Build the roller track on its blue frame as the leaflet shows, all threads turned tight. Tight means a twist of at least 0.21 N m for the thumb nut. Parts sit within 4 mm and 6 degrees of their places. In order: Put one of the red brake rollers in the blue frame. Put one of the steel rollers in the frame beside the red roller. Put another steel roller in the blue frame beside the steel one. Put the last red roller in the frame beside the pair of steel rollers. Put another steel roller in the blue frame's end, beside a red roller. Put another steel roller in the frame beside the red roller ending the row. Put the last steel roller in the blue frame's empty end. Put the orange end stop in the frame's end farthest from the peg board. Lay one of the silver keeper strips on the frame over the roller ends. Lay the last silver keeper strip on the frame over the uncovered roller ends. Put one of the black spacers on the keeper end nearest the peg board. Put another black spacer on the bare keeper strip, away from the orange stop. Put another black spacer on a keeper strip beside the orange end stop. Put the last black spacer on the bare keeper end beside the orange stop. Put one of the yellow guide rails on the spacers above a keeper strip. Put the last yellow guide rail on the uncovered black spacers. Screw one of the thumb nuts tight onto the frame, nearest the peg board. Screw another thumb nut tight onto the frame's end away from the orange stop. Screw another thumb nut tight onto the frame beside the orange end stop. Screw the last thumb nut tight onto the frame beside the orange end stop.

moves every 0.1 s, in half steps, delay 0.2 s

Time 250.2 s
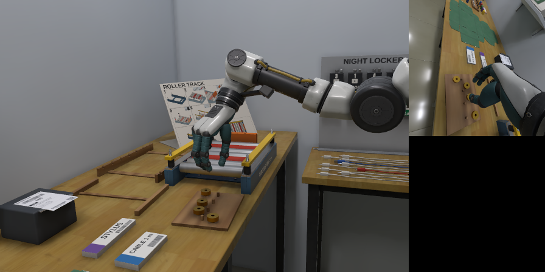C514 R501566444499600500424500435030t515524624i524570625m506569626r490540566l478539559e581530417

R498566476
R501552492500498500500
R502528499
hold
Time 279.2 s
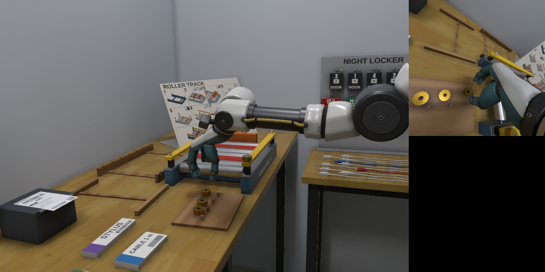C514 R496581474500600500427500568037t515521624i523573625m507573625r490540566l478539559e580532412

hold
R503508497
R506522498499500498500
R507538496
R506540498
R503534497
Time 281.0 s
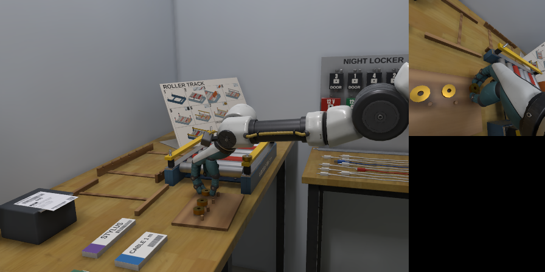C514 R497592474500600500427500568022t515528625i524564626m507564626r490540566l478539559e579531412

Rt502521493i499490497m500490496
Rr500500497
Ri498488496m500490496r500500497l500500498
R500494497l500500498
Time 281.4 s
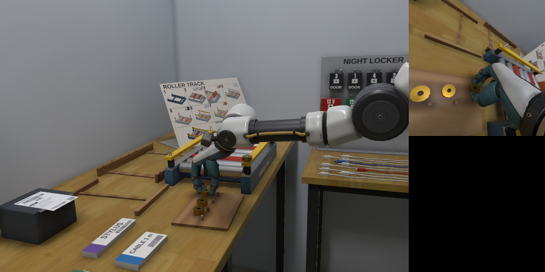C514 R497592474500600500427501568019t515530624i524565625m506563625r490540563l479539557e579531412

R500488497r500500497l500501498
R500478497t501519494r500500497l500501498
R503472497
R503470497r500501498l500501498
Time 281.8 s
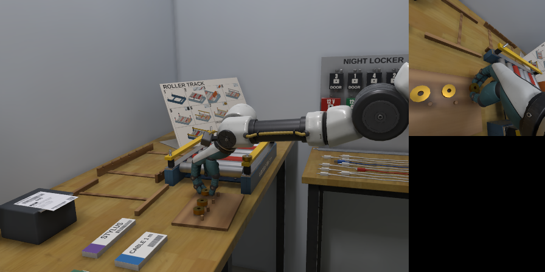C514 R496591474500600500427501568019t515530624i524564625m506562625r490540560l479540555e579531412

R502474499
hold
Rr499501499l500501499
hold
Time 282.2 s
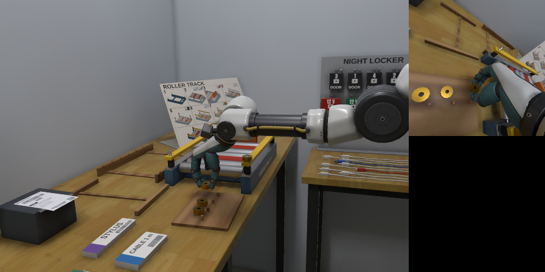C514 R497586474500600500427500568019t515530624i524564625m506562625r491541557l478541552e580532412

hold
R500474497r500501499
R500452497
R502428499
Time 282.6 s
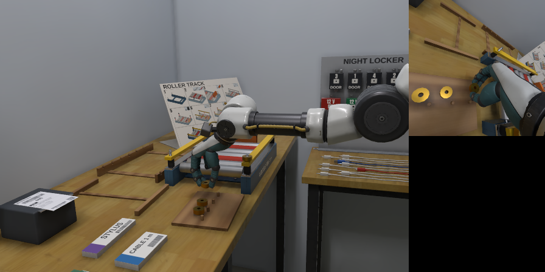C514 R497586474500600500427501568019t515530624i524564625m506562625r490542557l478542551e580532412

R503420497
R502424496
R502440496
R500464497
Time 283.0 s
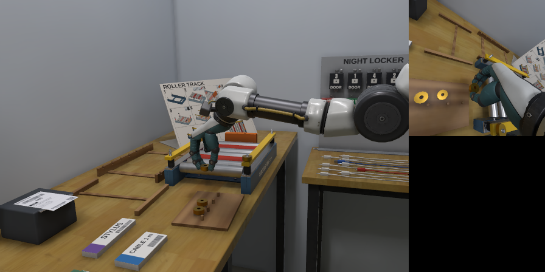C514 R497571474500600500427500568019t515530624i524564625m506562625r490542556l478542551e580532413

R502482499
hold
hold
hold
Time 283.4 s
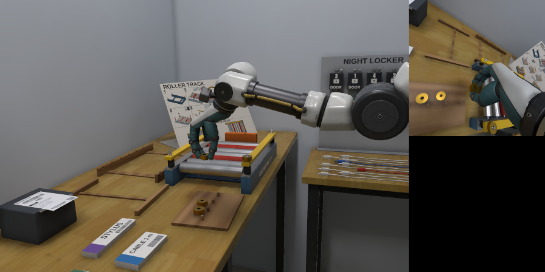C514 R497566474500600500427500568019t515530624i524564625m506562625r490542556l478542551e580531413

B502500502
R500496497 B508498510
B517496520
B527495531
B535494539
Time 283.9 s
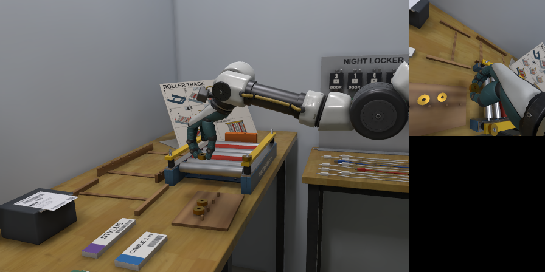C514 R493566472500600500426500567019t515530624i524564625m506562625r490542556l478542551e578531413

B540493546
B544492551
B545492553
B545493552
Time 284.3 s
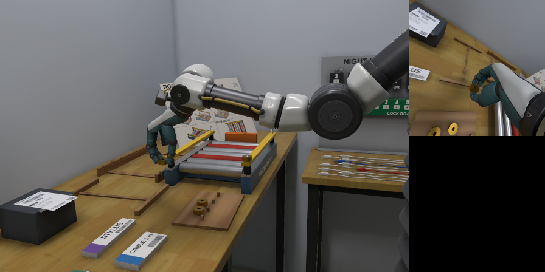C514 R465567465500600500418501558019t515530624i524564625m506562625r490542556l478542551e559531416

B542493549
B537494543
B531494536
B523496527
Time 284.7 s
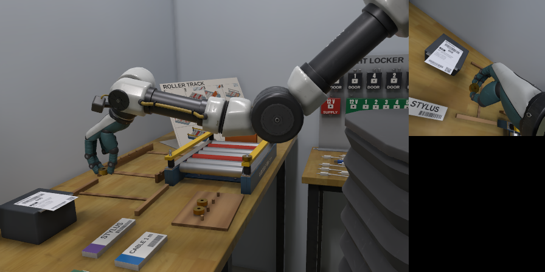C514 R432567451501600500411501545019t515530624i524564625m506562625r490542556l478542551e532531416

Rt501520493m500491497r500501500 B514497517
hold
hold
hold
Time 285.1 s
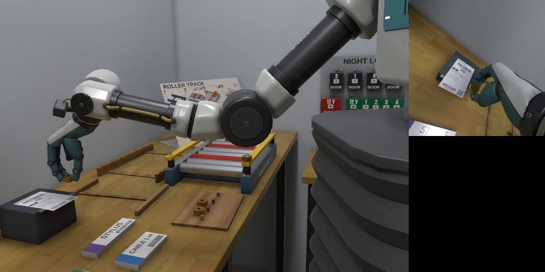C514 R417567442501600500408501539019t515530624i524564625m507563625r490543556l478542551e517532414

hold
hold
hold
hold
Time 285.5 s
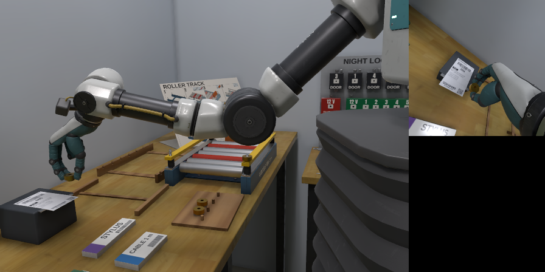C514 R419566442500600500408500539019t515530624i524564625m507563626r490543556l478542551e517531414

hold
hold
R513480510500494500500
R526468528500488500500
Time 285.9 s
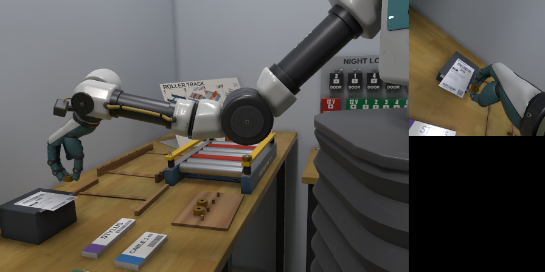C514 R418567443501600500408501539019t515530624i524564625m507563626r490543556l478542551e517531414

R548472556500476500500
R566488575500466500500
R577496587500460500500
R579496590500460500500
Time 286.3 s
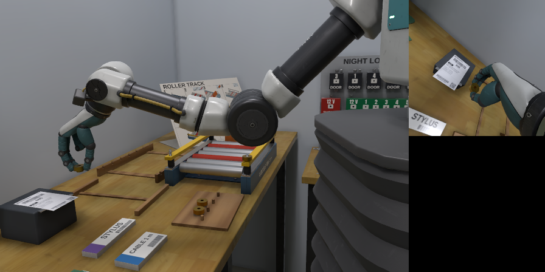C514 R425563450501600500404501528019t515530624i524564625m507563626r490543556l478542551e521533420

R578496589500460500500
R577494584500460500500
R577494584498460501500
R577496587498460501500
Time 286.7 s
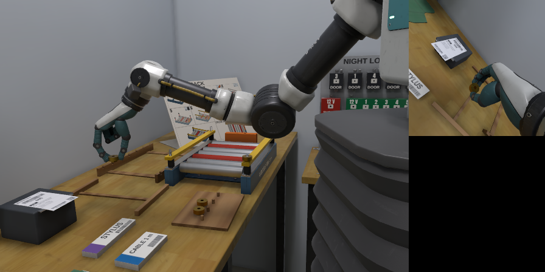C514 R440563469500600500400500500019t515530624i524564625m507563626r490543556l478542551e536534443

R577496587500460500500
R577496587500460500500t503519494m499490496
R577494587499460498500
R574496584497462500500
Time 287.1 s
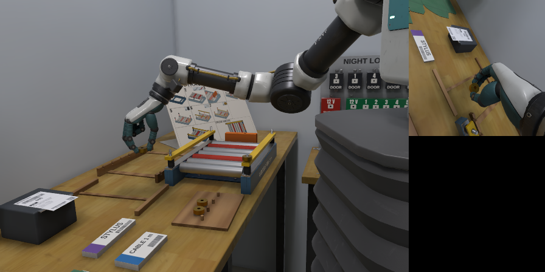C514 R456563486500600501404500472019t515530624i524564625m507563626r490543556l478542551e551524464

R557504561498470501500
R541514542500480500500
R521510516500490500500
R508502504500496500500
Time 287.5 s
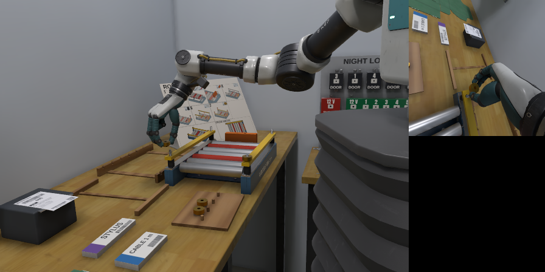C514 R470564503500600500414500449019t516530624i524564625m507562625r490543556l478542551e556512475

hold
hold
hold
R502498499
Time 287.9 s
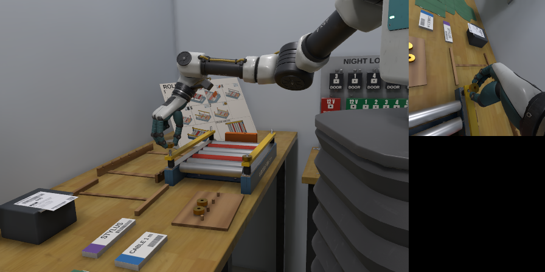C514 R470565504500600500415500447019t516530624i524564625m507562625r490543556l478542551e556512475

R501500502502500499500
R503504500
R502506499
R503506497t501520493
R502504496
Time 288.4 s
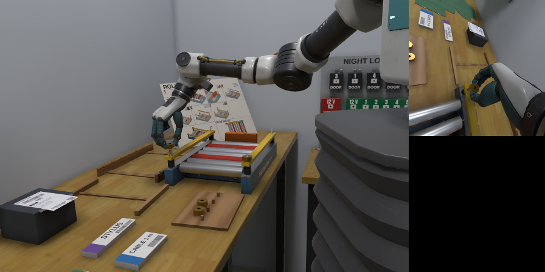C514 R470566504500600500415500447019t516530624i524564625m507562625r490543556l478542551e555512474

R503502497
hold
hold
hold
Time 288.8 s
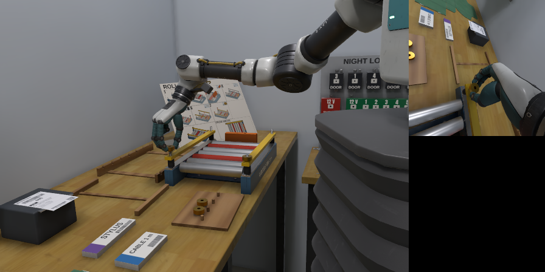C514 R471568504500600500415501447019t515530624i524564625m507562625r490543556l478542551e554513474

hold
hold
R502494496
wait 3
R503502497
R503506497
R502510496
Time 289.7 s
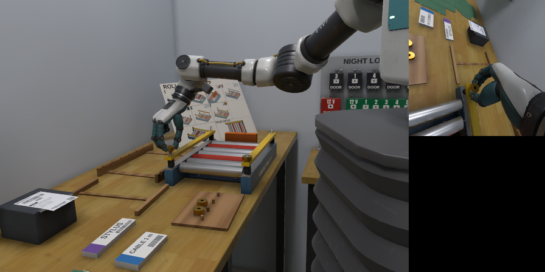C514 R471568504500600500415501447018t515530624i524564625m507562625r490543556l478542551e555513474

R502508496500504500500
R503504497500530500500t500519493
R504500499500556500500
R506500498500572500500
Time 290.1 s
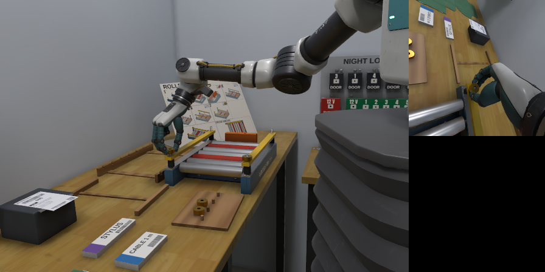C514 R470570504500600500415501448019t515530624i524564625m507562625r490543556l478542551e554514473

R506500498500574500500
R503500497500572500500
R503498497500570500500t503519494
R503498495501572502500
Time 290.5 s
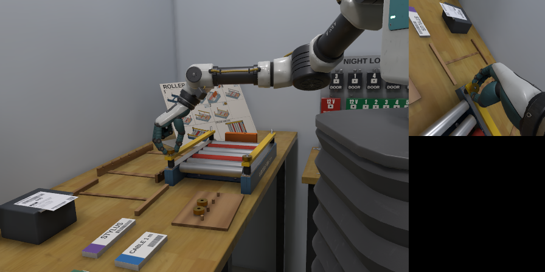C514 R471570504501600500400501495018t513530623i524564625m507563625r490543556l478542551e569513476

R503498495501578502500
R503498495500584500500
R502498496500594500500
R502498496502608499500
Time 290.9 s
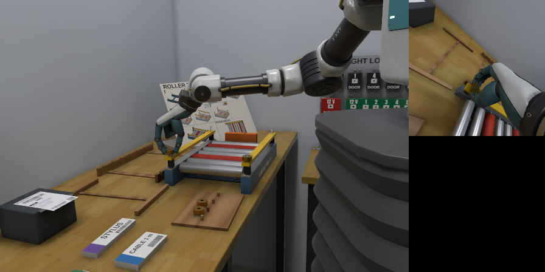C514 R471570504500600500408500539018t513530623i524564625m507563625r490543556l478542551e572518473

R503498495502588499500
R500498494502546499500
R502498496t504519494i498488496
hold
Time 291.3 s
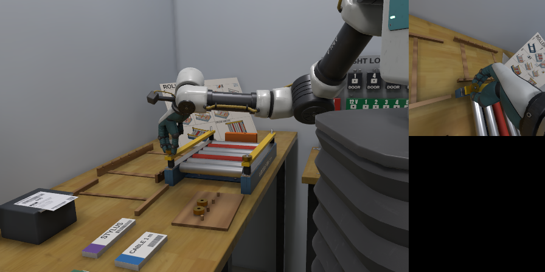C514 R471570504500600500451500587019t514530623i524564625m507563626r490543556l478542551e561532460

hold
Rt503514496i499491497m500493497
R502498496t500504499i500497499m500498499
Rt499499500i500501500m500501500
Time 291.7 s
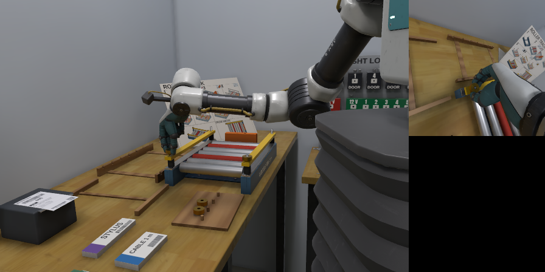C514 R471570504500600501456499590019t514529624i524564625m507563625r490543556l478542551e560533459

Rt499497500i500503500m500503500
Rt500495500i499505500m500506500
Rt501492500i499508500m500509499r500500503l500500503
Rt501495500i500506500r500498506l501498505
Ri500502500m500503500r500499504l501496504
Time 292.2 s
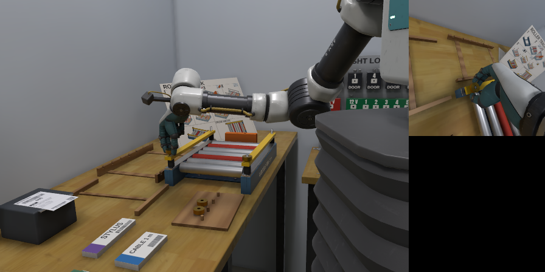C514 R471570503500600500456500590031t514524624i523570625m507570625r490543557l478542552e560533458

R496496501500498500500r500498505l501498504
R475494511504492502500r500498504l500499504
R457492521505484503500t500500501
R459492529505478503500r500500502
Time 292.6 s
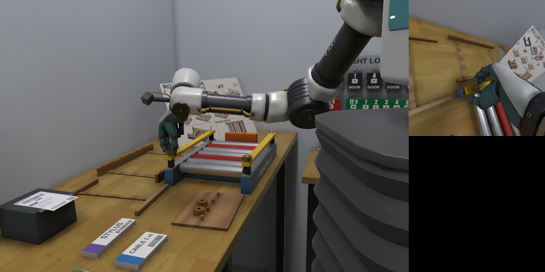C514 R469570505500600501454499589036t515521624i524572625m507573625r490540564l479539558e558533458

R473494536503478503500
R497496542501478502500t499510499
R517496538502478499500t495511499
R538496523502478499500t491510498
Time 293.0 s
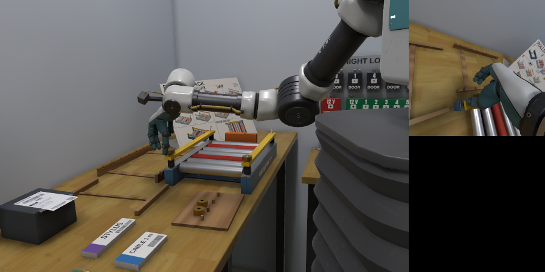C514 R463570509498600502443497582042t520515625i524572625m507573625r490540566l478539559e553532458

R546498498500478500500t491503499
R535496473501478502500t497499500
R516494457501478502500t501496501
R493496451500478500500
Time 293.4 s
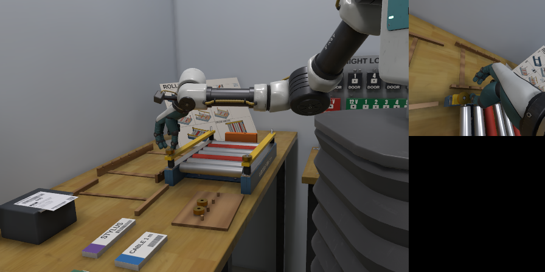C514 R470570512498600503430497571032t513526624i524572625m507573625r490540566l478539559e565525467

R472498458499478498500t502496501
R457498477499478498500t504498500
R452498496498478501500t506502500
R459496516500478503500t507508499
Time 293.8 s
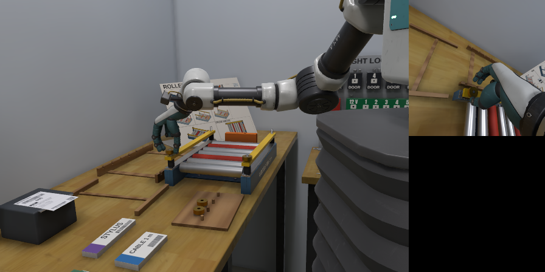C514 R467570505498600502420497559044t511514625i524572625m507573625r490540566l478539559e564527466

R475498532501480502500t503514499
R500498540502480499500t498515499
R523498536502478499500t494511499
R538496517501478502500t492505499
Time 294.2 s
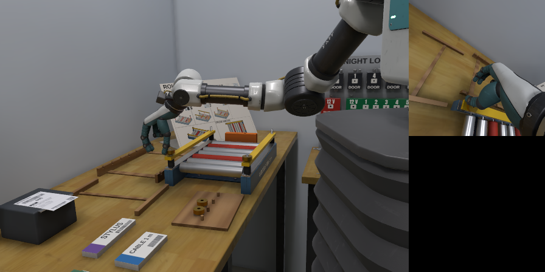C514 R460570508497600502413497549038t524519624i524572625m507573625r490540566l478539559e559527465

R543496492500478500500t493499500
R533494467500478500500t497495501
R515496453500478500500t499494501
R491498452500478500500t502493501
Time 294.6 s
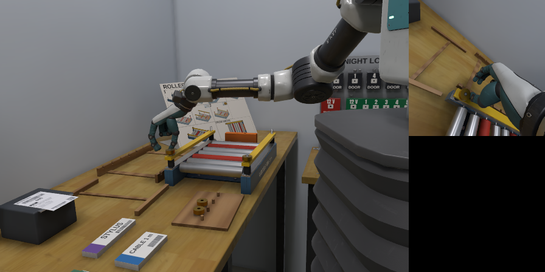C514 R467570510497600502406497535030t515528623i524572625m507573625r490540566l478539559e566520471

R469498458498478501500t505495501
R457496477498480501500t507500501
R453498498500480500500t508507500
R461498520500478500500t505512499
